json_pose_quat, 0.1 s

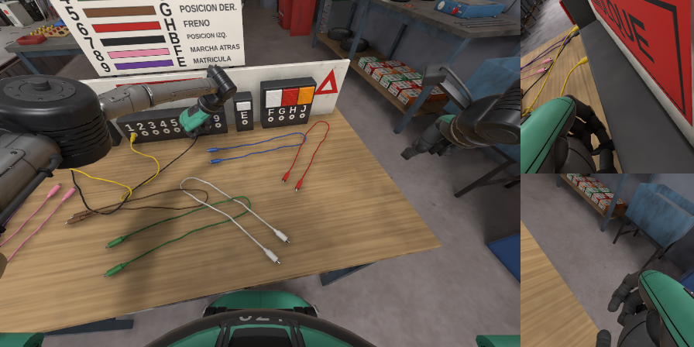R 438 -351 140, 20 17 -97, 64 -77 0, 13, tips 17 27 106, 17 67 107, 6 43 74, -10 40 66, -21 39 60. L 626 214 32, 17 6 -98, 22 -98 -2, 0, tips 16 -36 105, 18 -57 108, 6 -45 63, -10 -43 56, -22 -42 51. Base. Head 0 46. Camera 125 0 453, 62 0 -79, 0 -100 0
{"right": {"position": [0.438, -0.351, 0.140], "rotation": [0.044, -0.932, -0.338, -0.124], "gripper": 0.013, "thumb": [0.017, 0.027, 0.106], "index": [0.017, 0.067, 0.107], "middle": [0.006, 0.043, 0.074], "ring": [-0.010, 0.040, 0.066], "little": [-0.021, 0.039, 0.060]}, "left": {"position": [0.626, 0.214, 0.032], "rotation": [0.019, -0.990, -0.110, -0.087], "gripper": 0.000, "thumb": [0.016, -0.036, 0.105], "index": [0.018, -0.057, 0.108], "middle": [0.006, -0.045, 0.063], "ring": [-0.010, -0.043, 0.056], "little": [-0.022, -0.042, 0.051]}, "base": [0.000, 0.000, 0.000], "head": [0.000, 0.799]}

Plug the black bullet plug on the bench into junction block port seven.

{"right": {"position": [0.440, -0.351, 0.140], "rotation": [0.044, -0.932, -0.338, -0.123], "thumb": [0.018, 0.027, 0.106], "ring": [-0.010, 0.041, 0.066]}, "left": {"position": [0.635, 0.213, 0.031], "rotation": [0.018, -0.990, -0.109, -0.088], "thumb": [0.021, -0.054, 0.094], "index": [0.023, -0.037, 0.094], "little": [-0.021, -0.041, 0.051]}}
